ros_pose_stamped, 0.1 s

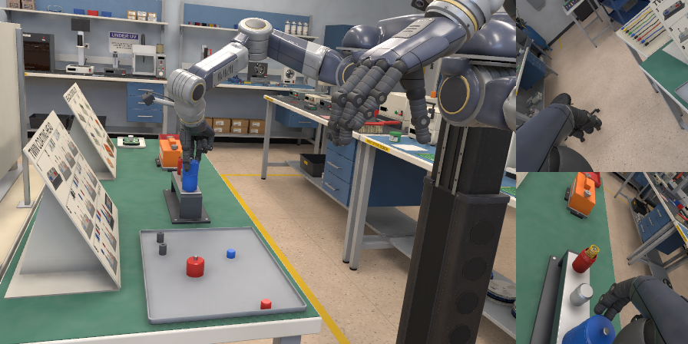R 478 -317 1006, 0 0 -100, -42 -91 0, 48, tips 15 15 125, 24 78 126, 7 78 125, -10 41 60, -22 40 55. L 362 381 1226, 0 0 -100, -100 0 0, 96, tips 15 12 123, 21 -106 124, 4 -106 125, -13 -107 122, -28 -104 102. Base. Camera 664 867 1314, -29 -92 -26, -96 28 8
right_pose: {position: {x: 0.4785, y: -0.3174, z: 1.0063}, orientation: {x: 0.977, y: -0.214, z: 0.000, w: 0.001}}
right_gripper: {position: 0.0483}
right_thumb: {thumb_x: 0.0146, thumb_y: 0.0147, thumb_z: 0.1246}
right_index: {index_x: 0.0241, index_y: 0.0780, index_z: 0.1257}
right_middle: {middle_x: 0.0066, middle_y: 0.0781, middle_z: 0.1254}
right_ring: {ring_x: -0.0099, ring_y: 0.0412, ring_z: 0.0604}
right_little: {little_x: -0.0219, little_y: 0.0397, little_z: 0.0547}
left_pose: {position: {x: 0.3618, y: 0.3806, z: 1.2260}, orientation: {x: 0.706, y: -0.709, z: -0.002, w: 0.001}}
left_gripper: {position: 0.0960}
left_thumb: {thumb_x: 0.0151, thumb_y: 0.0120, thumb_z: 0.1231}
left_index: {index_x: 0.0211, index_y: -0.1057, index_z: 0.1242}
left_middle: {middle_x: 0.0040, middle_y: -0.1062, middle_z: 0.1253}
left_ring: {ring_x: -0.0125, ring_y: -0.1069, ring_z: 0.1215}
left_little: {little_x: -0.0281, little_y: -0.1044, little_z: 0.1022}
base: {forward: 0.0000, left: 0.0000, turn_left: 0.000}

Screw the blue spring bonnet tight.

right_pose: {position: {x: 0.4778, y: -0.3181, z: 1.0059}, orientation: {x: 1.000, y: -0.015, z: -0.001, w: 0.001}}
right_thumb: {thumb_x: 0.0150, thumb_y: 0.0145, thumb_z: 0.1246}
right_index: {index_x: 0.0234, index_y: 0.0782, index_z: 0.1257}
right_middle: {middle_x: 0.0066, middle_y: 0.0783, middle_z: 0.1254}
right_ring: {ring_x: -0.0099, ring_y: 0.0412, ring_z: 0.0634}
right_little: {little_x: -0.0219, little_y: 0.0397, little_z: 0.0577}
left_pose: {position: {x: 0.3614, y: 0.3805, z: 1.2261}, orientation: {x: 0.706, y: -0.709, z: -0.002, w: 0.000}}
